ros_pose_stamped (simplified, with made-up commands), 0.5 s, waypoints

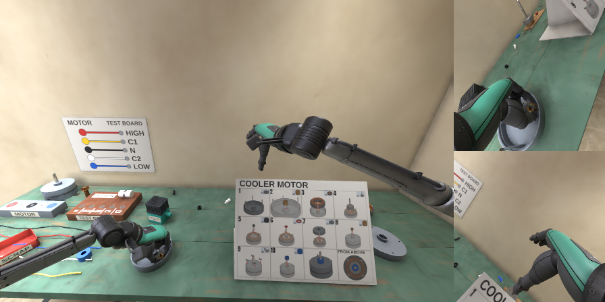R 602 -143 1178, 57 10 -82, 81 14 57, 96, tips 15 -12 123, 21 106 124, 4 106 125, -13 107 122, -28 104 102. L 527 173 842, -1 0 -100, -77 64 1, 8, tips 15 -31 124, 15 -63 125, 6 -44 68, -10 -40 60, -21 -40 55. Base. Camera 137 -9 1366, 92 -9 -37, -9 -100 1
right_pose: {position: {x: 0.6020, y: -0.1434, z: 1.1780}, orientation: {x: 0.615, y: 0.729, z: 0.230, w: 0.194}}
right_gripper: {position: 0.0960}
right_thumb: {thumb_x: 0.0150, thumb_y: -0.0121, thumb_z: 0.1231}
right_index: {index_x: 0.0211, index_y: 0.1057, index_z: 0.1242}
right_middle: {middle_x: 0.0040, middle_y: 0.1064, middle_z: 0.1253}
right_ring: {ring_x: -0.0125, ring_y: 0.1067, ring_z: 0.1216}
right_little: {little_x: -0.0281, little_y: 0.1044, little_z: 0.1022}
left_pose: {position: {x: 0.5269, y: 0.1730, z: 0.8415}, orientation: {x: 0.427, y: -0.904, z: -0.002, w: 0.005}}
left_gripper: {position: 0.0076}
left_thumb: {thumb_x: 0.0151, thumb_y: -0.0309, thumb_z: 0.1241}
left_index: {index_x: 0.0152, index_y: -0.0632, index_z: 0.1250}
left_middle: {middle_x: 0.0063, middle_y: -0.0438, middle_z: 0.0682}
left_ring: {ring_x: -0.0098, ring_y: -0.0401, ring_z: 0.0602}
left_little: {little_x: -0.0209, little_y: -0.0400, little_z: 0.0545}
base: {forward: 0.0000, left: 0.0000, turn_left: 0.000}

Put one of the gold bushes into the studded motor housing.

right_pose: {position: {x: 0.6023, y: -0.1436, z: 1.1779}, orientation: {x: 0.615, y: 0.729, z: 0.230, w: 0.194}}
right_thumb: {thumb_x: 0.0149, thumb_y: -0.0120, thumb_z: 0.1231}
right_index: {index_x: 0.0211, index_y: 0.1056, index_z: 0.1242}
right_middle: {middle_x: 0.0039, middle_y: 0.1063, middle_z: 0.1253}
right_ring: {ring_x: -0.0126, ring_y: 0.1067, ring_z: 0.1216}
left_pose: {position: {x: 0.5283, y: 0.1749, z: 0.8474}, orientation: {x: 0.423, y: -0.906, z: 0.000, w: 0.004}}
left_gripper: {position: 0.0000}
left_thumb: {thumb_x: 0.0160, thumb_y: -0.0405, thumb_z: 0.1219}
left_index: {index_x: 0.0161, index_y: -0.0547, index_z: 0.1229}
left_middle: {middle_x: 0.0063, middle_y: -0.0438, middle_z: 0.0642}
left_ring: {ring_x: -0.0098, ring_y: -0.0412, ring_z: 0.0580}
left_little: {little_x: -0.0211, little_y: -0.0408, little_z: 0.0519}
